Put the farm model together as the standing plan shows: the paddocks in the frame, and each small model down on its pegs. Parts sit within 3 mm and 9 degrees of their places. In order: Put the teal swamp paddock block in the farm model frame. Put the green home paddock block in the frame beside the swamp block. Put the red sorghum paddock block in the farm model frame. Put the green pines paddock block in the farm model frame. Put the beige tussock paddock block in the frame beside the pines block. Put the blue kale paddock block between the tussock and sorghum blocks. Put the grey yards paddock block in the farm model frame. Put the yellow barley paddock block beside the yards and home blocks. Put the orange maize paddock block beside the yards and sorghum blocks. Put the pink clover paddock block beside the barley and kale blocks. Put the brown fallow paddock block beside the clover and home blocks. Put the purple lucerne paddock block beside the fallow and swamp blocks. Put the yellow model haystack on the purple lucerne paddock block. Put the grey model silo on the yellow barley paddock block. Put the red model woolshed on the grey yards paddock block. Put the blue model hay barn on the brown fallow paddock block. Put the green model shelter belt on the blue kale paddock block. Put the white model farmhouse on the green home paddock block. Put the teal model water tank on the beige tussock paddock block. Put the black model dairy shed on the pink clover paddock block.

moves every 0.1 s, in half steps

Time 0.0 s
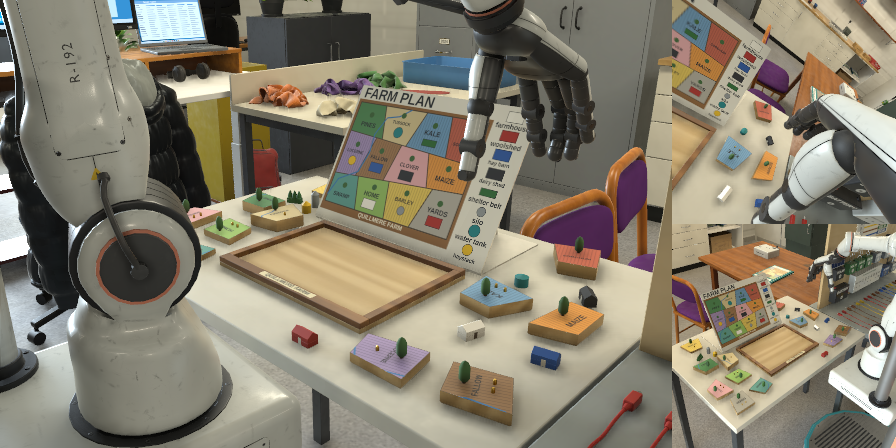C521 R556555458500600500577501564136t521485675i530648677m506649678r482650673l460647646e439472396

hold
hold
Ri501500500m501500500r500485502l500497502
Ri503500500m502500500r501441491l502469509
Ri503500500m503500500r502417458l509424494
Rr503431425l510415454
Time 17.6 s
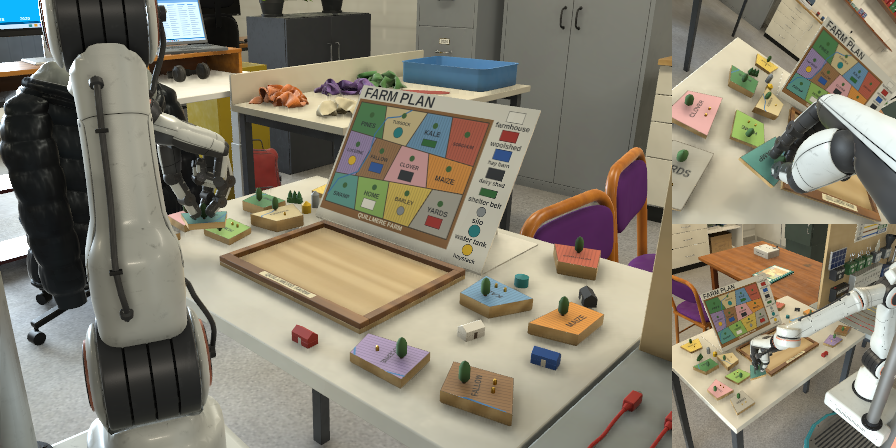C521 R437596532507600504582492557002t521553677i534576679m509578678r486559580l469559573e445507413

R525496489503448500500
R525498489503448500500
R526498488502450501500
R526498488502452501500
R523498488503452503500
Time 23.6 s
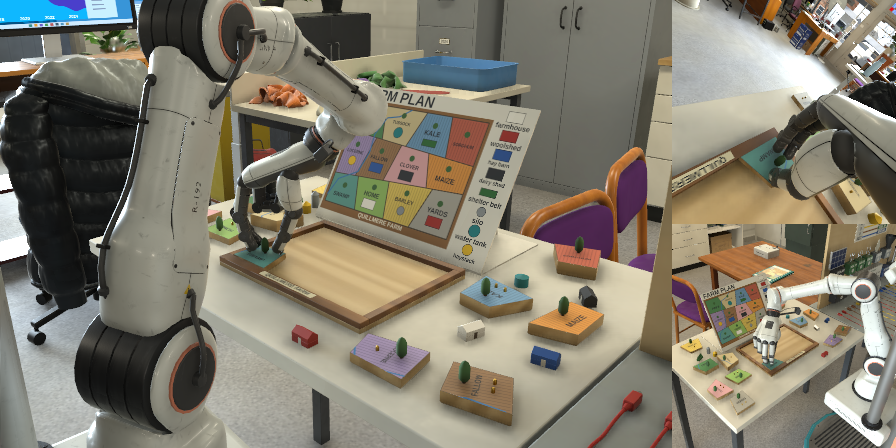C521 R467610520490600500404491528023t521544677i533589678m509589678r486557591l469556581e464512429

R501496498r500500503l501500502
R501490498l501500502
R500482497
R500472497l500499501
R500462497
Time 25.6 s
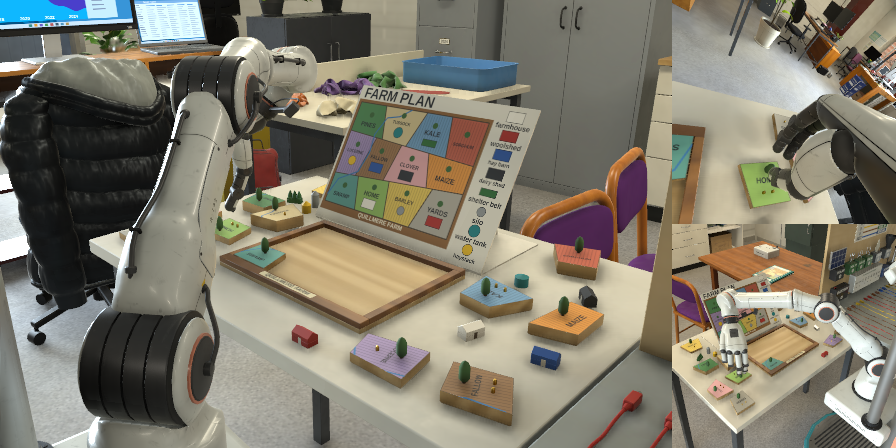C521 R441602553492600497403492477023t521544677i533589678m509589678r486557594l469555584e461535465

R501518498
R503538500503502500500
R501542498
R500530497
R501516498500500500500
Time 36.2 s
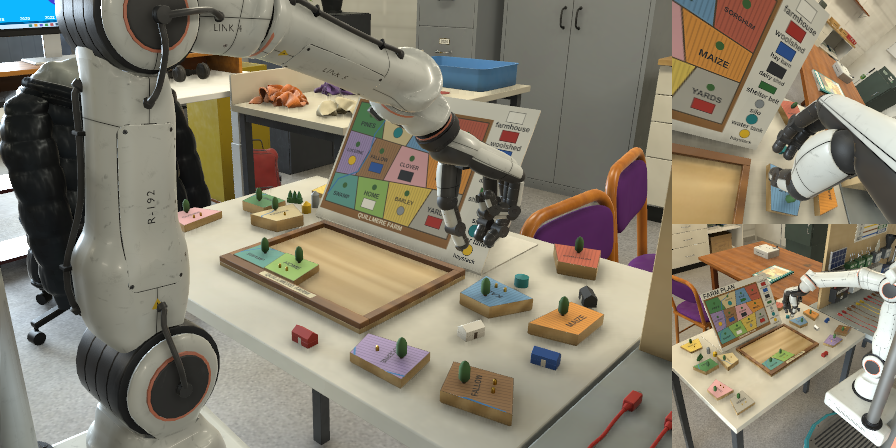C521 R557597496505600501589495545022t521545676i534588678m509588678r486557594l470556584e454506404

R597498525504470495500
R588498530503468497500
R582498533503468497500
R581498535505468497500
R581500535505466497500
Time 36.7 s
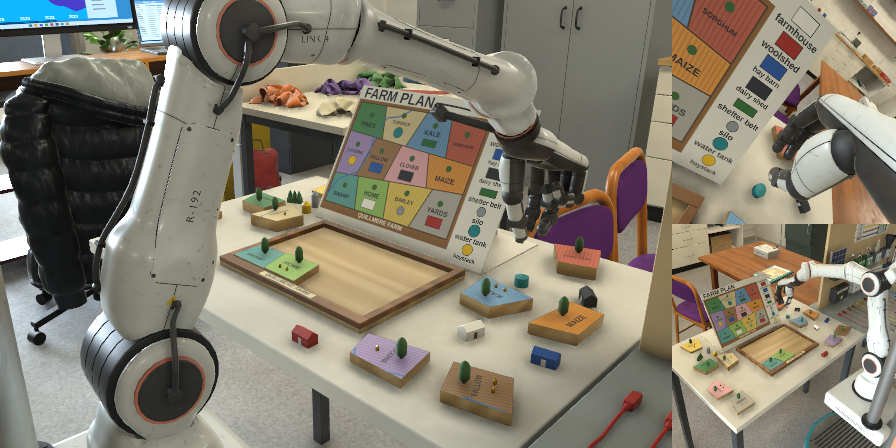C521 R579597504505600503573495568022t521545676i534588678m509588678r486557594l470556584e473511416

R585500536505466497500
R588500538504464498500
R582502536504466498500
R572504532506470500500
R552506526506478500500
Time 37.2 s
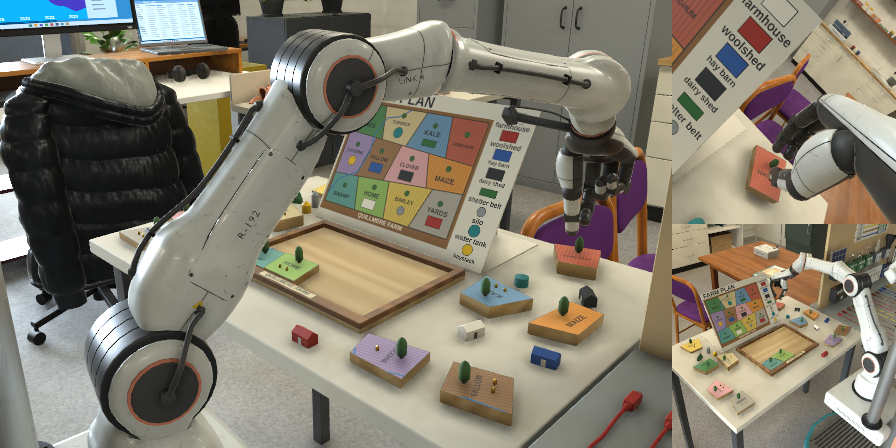C521 R602598514503600505546494588022t521545676i534588678m509588678r486557594l470556584e498525427

R534510516504486498500
R515508507
R503502503503498500500
hold
hold
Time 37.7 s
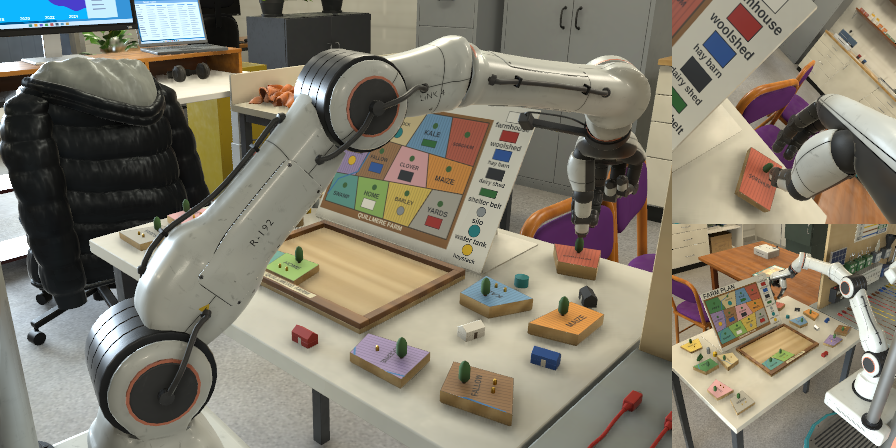C521 R605599516503600507542492590022t521545676i534588678m509588678r486557594l470556584e504530429

hold
hold
hold
R497498500
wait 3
R498520499
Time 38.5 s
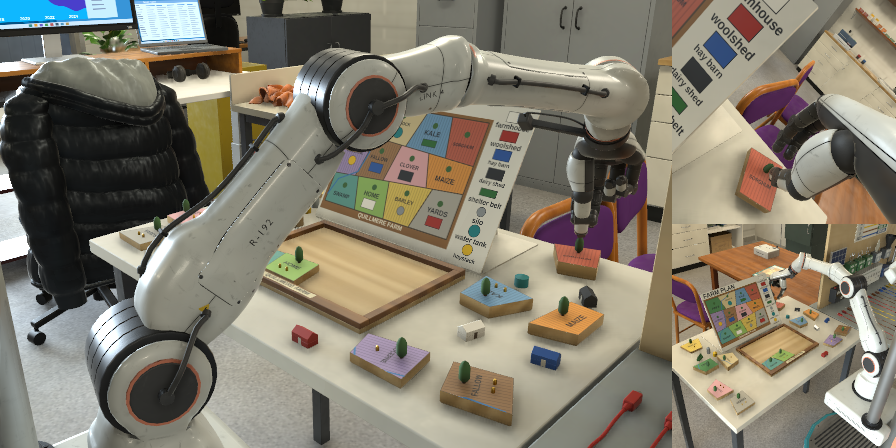C521 R605599516503600507542492590022t521545676i534588678m509588678r486557594l470556584e503530429

R498542499
R498548499498500499500
R498534499
R497516497
hold
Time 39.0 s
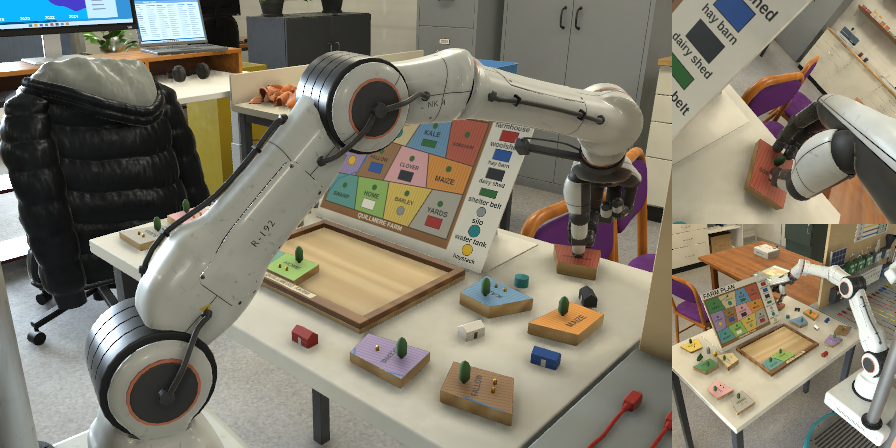C521 R605609516504600506542493590022t521545676i534588678m509588678r486557594l470556584e504531429

hold
hold
Rt500504500i500495500m500496500
hold
Rt500504500i500495500m500496500
Rt500504500i500495500m500496500
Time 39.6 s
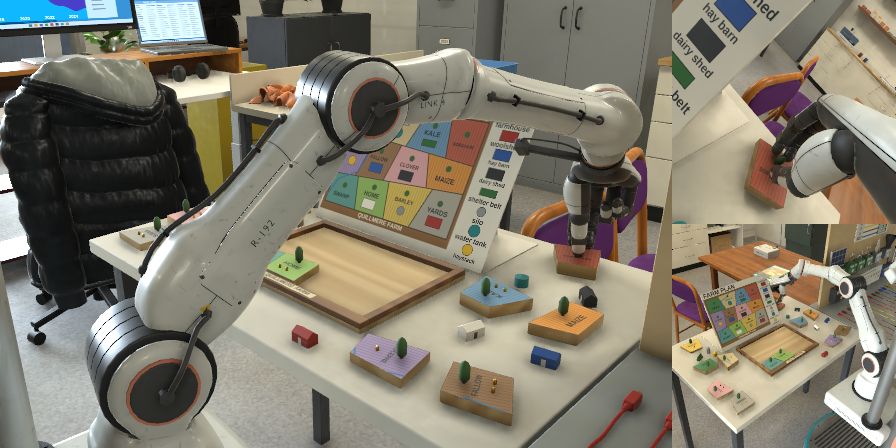C521 R605609516504600506542493590013t521549676i534583678m509584678r486557594l470556584e504531429

Rt500504500i500495500m500496500
Rt500504500i499494500m500495500
Rt500504500i499494500m500495500
Rt500499500i500499500m500495500
Ri500500499m500495500
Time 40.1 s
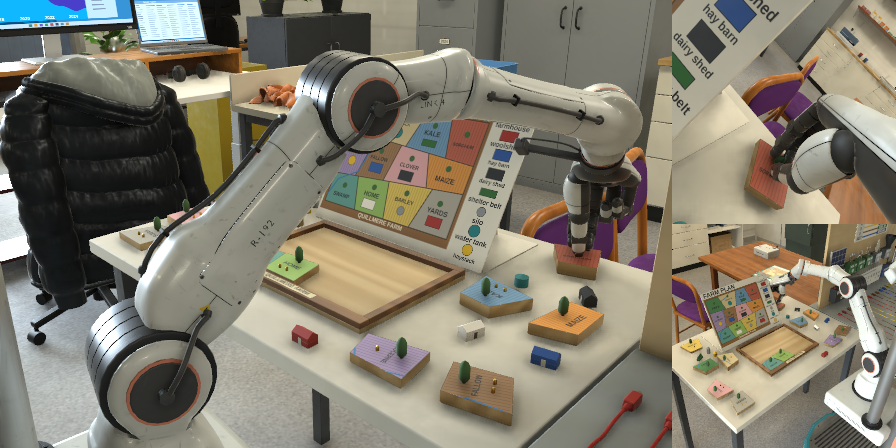C521 R605609516504600507542492590005t521551677i534578679m509577678r486557594l470556584e504531429

Rt500504499i499496499m500500499
Rt501510498i499494499m500500499r500500497l500500498
Rm500500499r500500496l501500496
R498486499i499494498m500498499r500500496
R498462499r500500496l501501496
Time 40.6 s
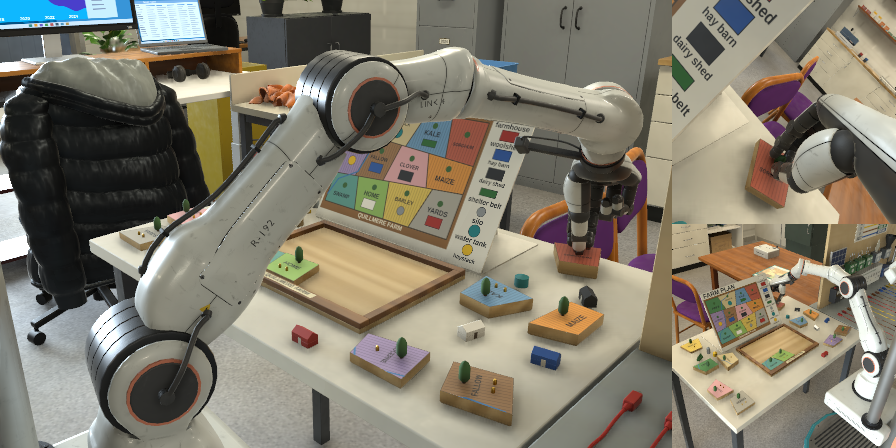C521 R605607516504600507542493590003t521553677i534577679m509577678r486557589l470556581e504531429

R488438490m500497499r500500496l501501496
R471422473t501508498r500501496
R454432453500502500500t501509497i498494498m500497498r500501496l500501497
R438456437500504500500t501510497m500496498r500501496l500501497
R427480428r500501496l500501497
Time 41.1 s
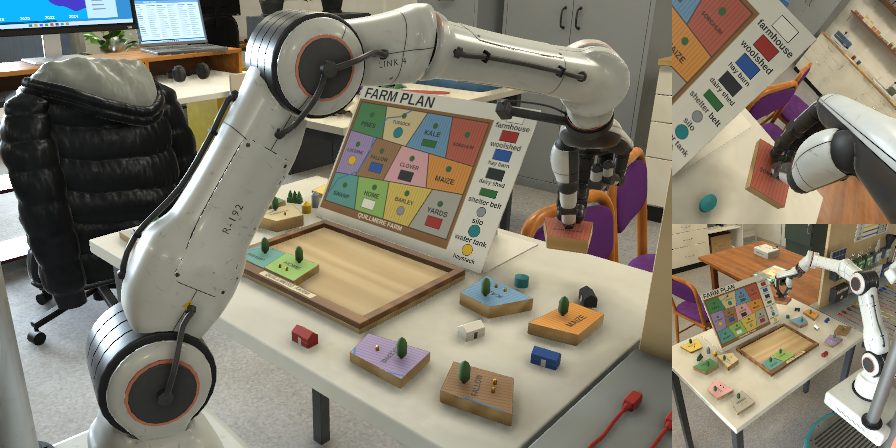C521 R594592505505600507544491589002t521553677i534577679m509577677r486558583l470558575e492520422

R426492427499502502500r499501497l500501497
R421498433499504502500r499502498
R413498439497508503500
R406498459497510503500r500502498l500501499
R398500484497514503500
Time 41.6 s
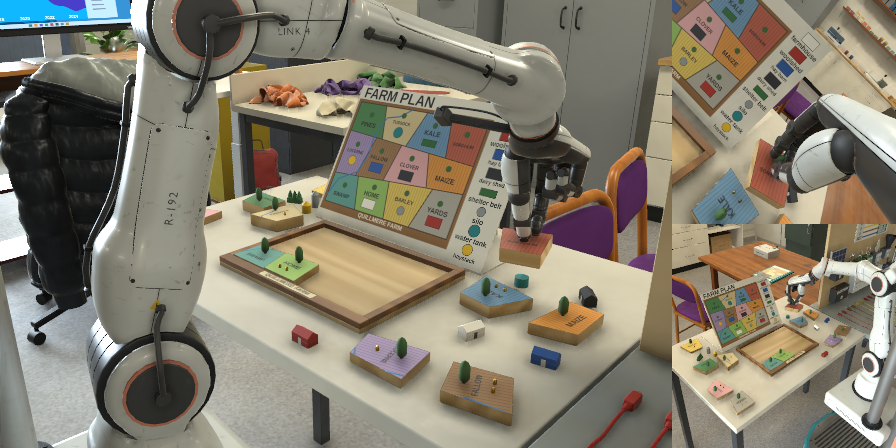C521 R571591490506600508550490586002t521553677i534577679m509577677r486560580l469559572e467508409

R399500508497518503500
R402500529497518503500
R407502542499518502500
R413504544499518502500
R421510541499518502500
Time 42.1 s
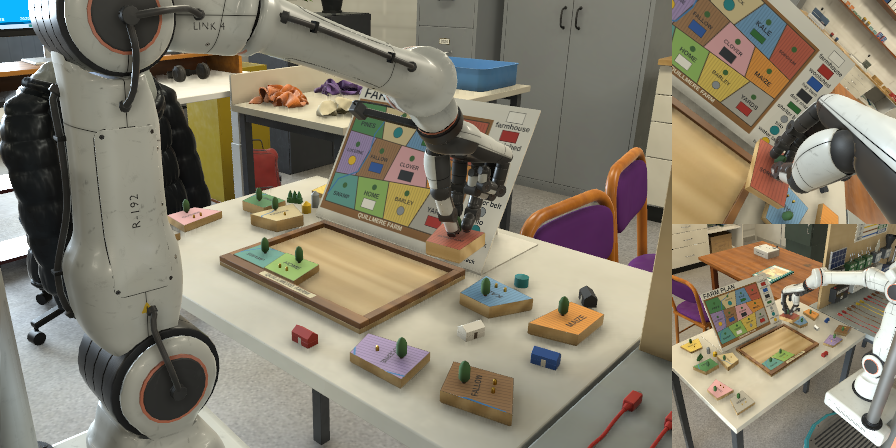C521 R548592498507600506564491577002t521553677i534577679m509577677r486561579l469560572e450506400

R433526535500516503500
R448540527500510503500
R470542514
R489532504502502501500
R497516500
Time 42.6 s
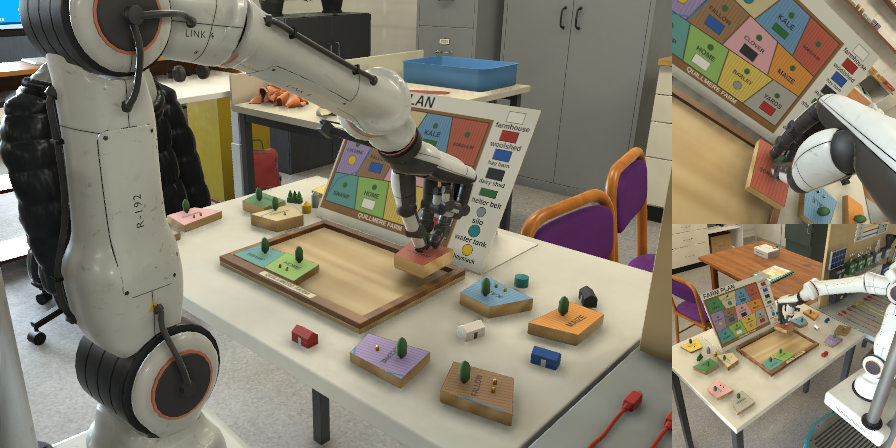C521 R536602504506600505570492571002t521553677i534577679m509577677r486561579l469560572e449506399

R500502500500500500500
hold
hold
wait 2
R503498497
hold
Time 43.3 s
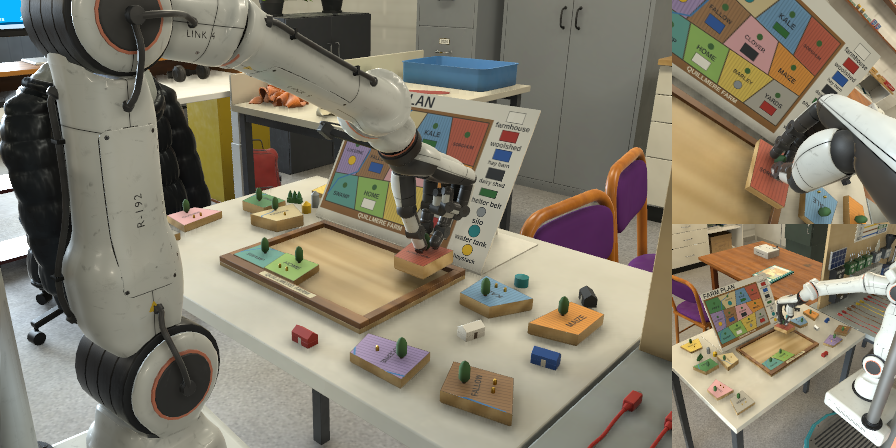C521 R536602504507600505570492571002t521553677i534577679m509577677r486561579l469560572e449506399

hold
R498502499500504503500
R498508499500506506500
R500510500
R500508500
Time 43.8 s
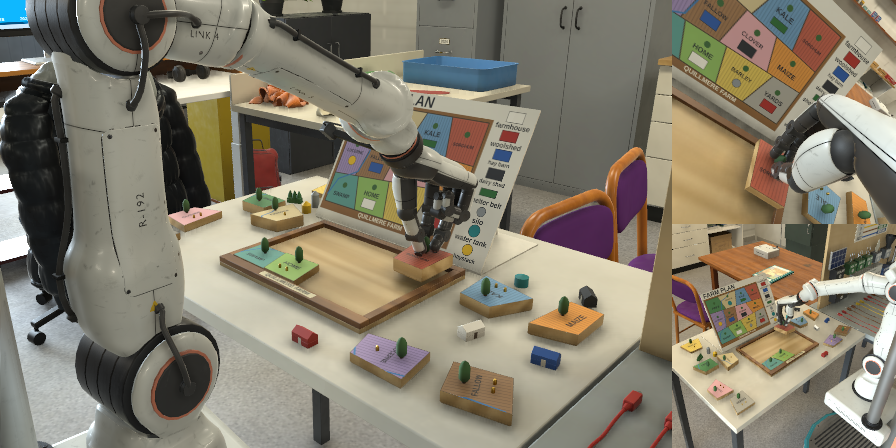C521 R536603504504600505572493569002t521553677i534577679m509577677r486561579l469560572e450506400

R501508498
R501508498
R503508497
R503508497
hold
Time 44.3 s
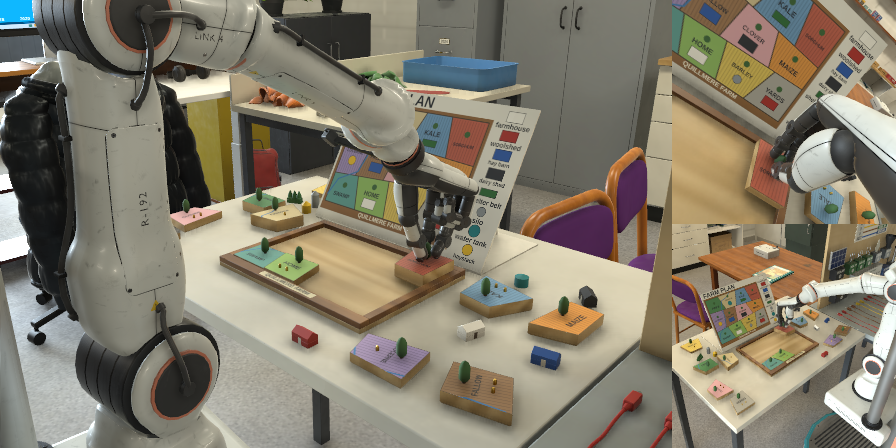C521 R537606504504600505572493569002t521553677i534577679m509577677r486561579l469560572e451506401

R500502500
hold
hold
hold
Rt501508497i499495498m500498499r499500501l501499501
Rt501501499i499502499m500503500r499500504l500500504
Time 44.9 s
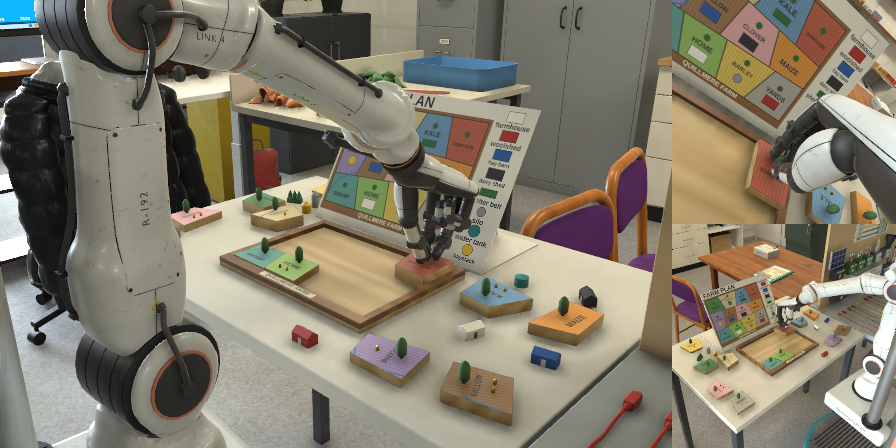C521 R537607504504600505572493569003t521553676i534577679m509577677r486560580l469559573e451506401

Rt501494499i501509500m500509500r500497512l500499507
Rt500491500i500506498m500511500r500499508l501497507
Rt500491501i500510500m500509501r500499504l501498505
Rt500496501i499506500m500504501r500500503
Rl500500502
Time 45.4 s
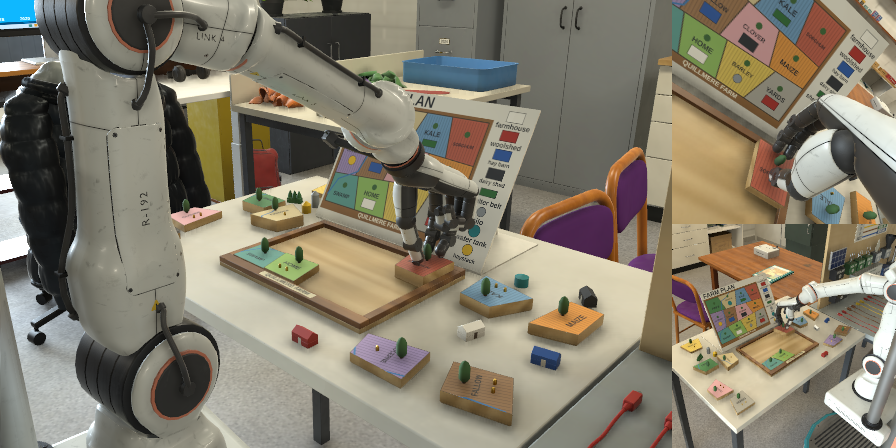C521 R537607504504600505572493569024t521544677i534589678m509589678r486558591l469557581e451506401

Rr500500503l500500502
Ri500499500r500499502l500500502
R500496497r500499502l501500502
R500490497l501499501
R501482498l501499501
R500472500
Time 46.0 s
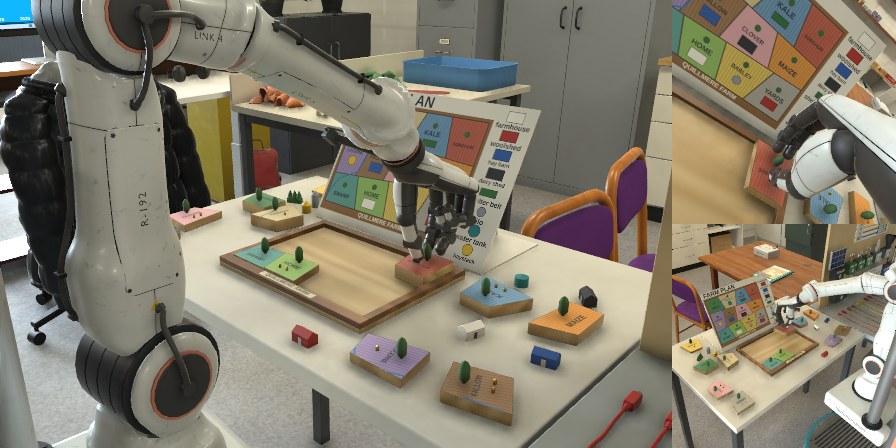C521 R537605504504600505572493569023t521544677i534588678m509589678r486557594l470556584e450506401

R498462499
R498456499
R498452499
R500460500
R501480498
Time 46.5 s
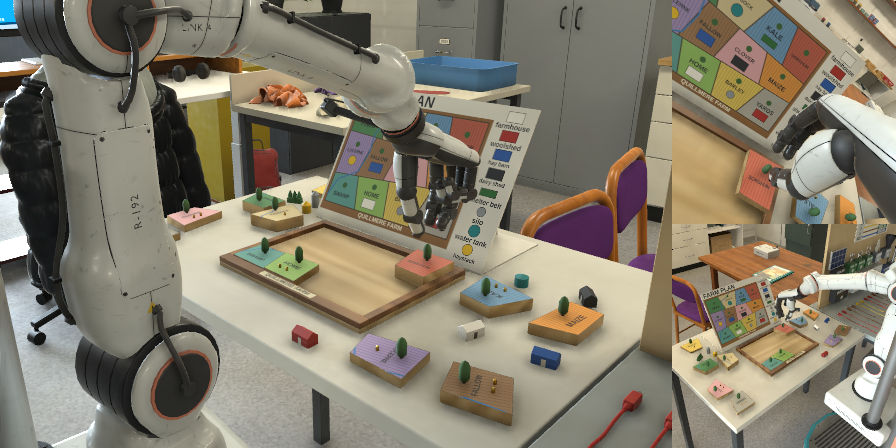C521 R537594504504600506572493569023t521544677i534588678m509589678r486557594l470556584e448506398

hold
hold
hold
hold
hold
B499506501
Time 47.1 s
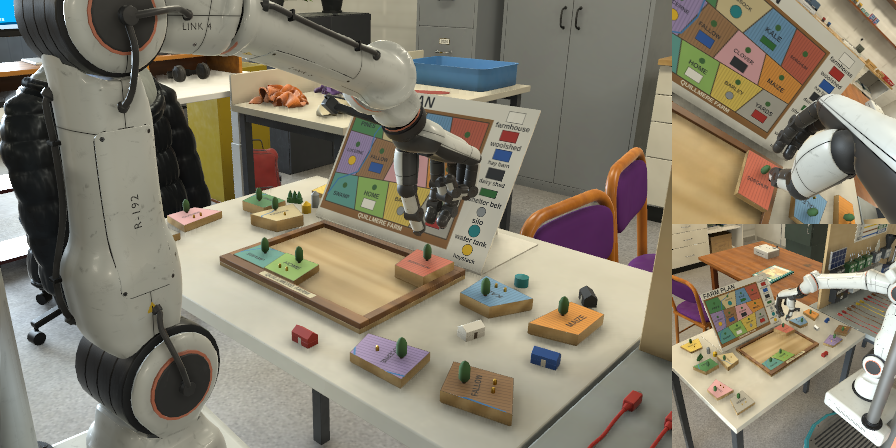C521 R537593504504600505572493569023t521544677i534588678m509589678r486557594l470556584e448506398

B498518504
B496531506
B494541508
B493550510
B493556511
